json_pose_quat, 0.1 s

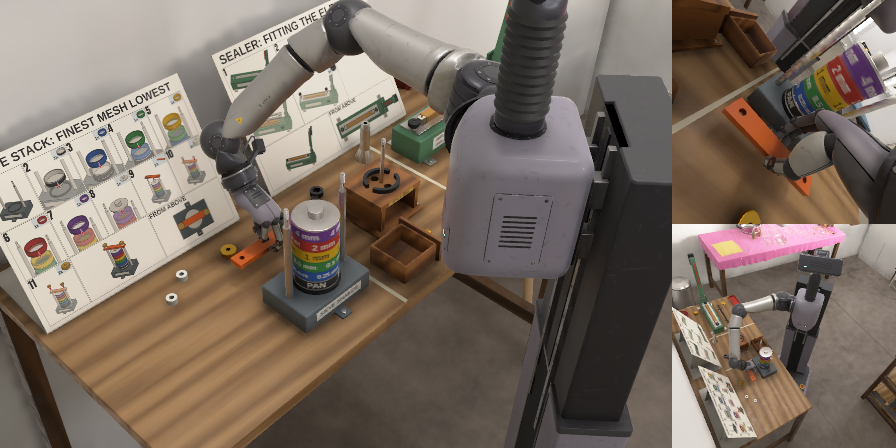R 408 -240 57, 1 0 -100, -77 64 0, 23, tips 13 20 104, 20 56 105, 5 56 105, -8 34 50. Base. Camera 227 862 1054, 4 -76 -65, -100 -6 1
{"arm": {"position": [0.408, -0.240, 0.057], "rotation": [0.003, -0.422, 0.907, -0.001], "gripper": 0.023, "thumb": [0.013, 0.020, 0.104], "index": [0.020, 0.056, 0.105], "middle": [0.005, 0.056, 0.105], "ring": [-0.008, 0.034, 0.050]}, "base": [0.000, 0.000, 0.000]}

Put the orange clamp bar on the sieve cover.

{"arm": {"position": [0.398, -0.231, 0.132], "rotation": [0.002, -0.420, 0.908, 0.000], "gripper": 0.008, "thumb": [0.014, 0.035, 0.100], "index": [0.019, 0.050, 0.104], "middle": [0.005, 0.048, 0.102], "ring": [-0.008, 0.034, 0.049]}}
